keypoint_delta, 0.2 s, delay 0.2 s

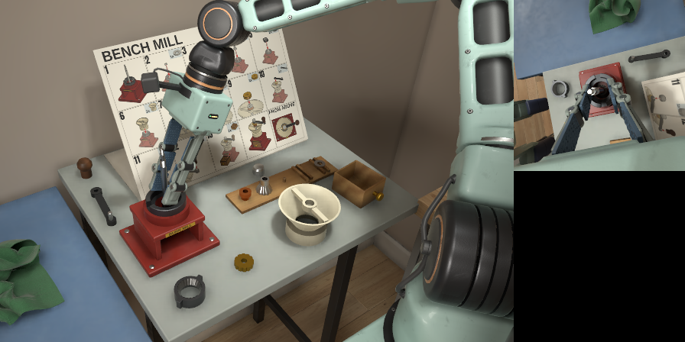R -126 551 651, -33 91 -25, -60 0 80, 32. Base. Camera 679, 3 62 79, 100 -5 0

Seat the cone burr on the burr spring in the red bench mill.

R500463500 B500500500
